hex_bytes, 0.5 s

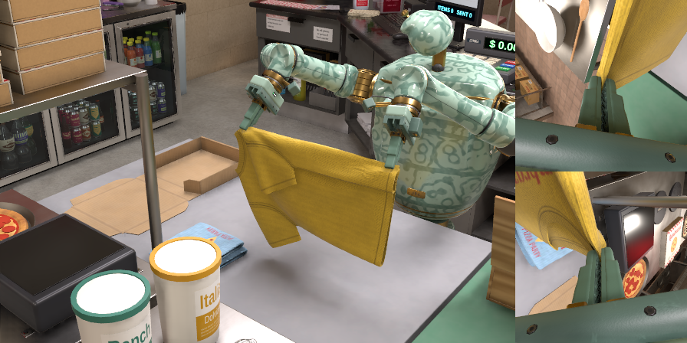R -37 592 1508, -52 69 -51, -40 -72 -56, 3. L 289 596 1276, -30 71 -64, 41 70 59, 3. Base. Camera 1810, -1 43 90, 100 1 0

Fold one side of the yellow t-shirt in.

7F982681874775E8B2FB38386E790A8D08D488DFD1800800800
